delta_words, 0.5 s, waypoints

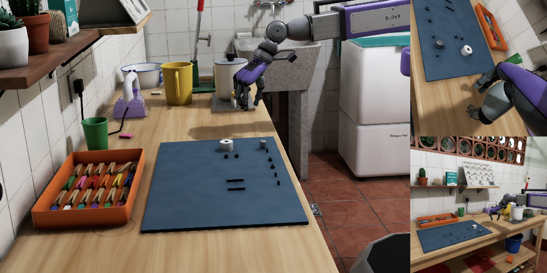R 113 420 1538, -6 99 14, -78 4 -63, 34, tips 15 21 122, 23 69 123, 6 69 123, -9 31 78, -19 32 70. Base. Camera 513, -2 32 95, 100 6 0

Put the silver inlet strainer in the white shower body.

R right 23 down 26 near 160 tipnear 7 ccw 14 tipright 5 close 3t499504500i500500500m500501500r500500501l501500500 B500500500
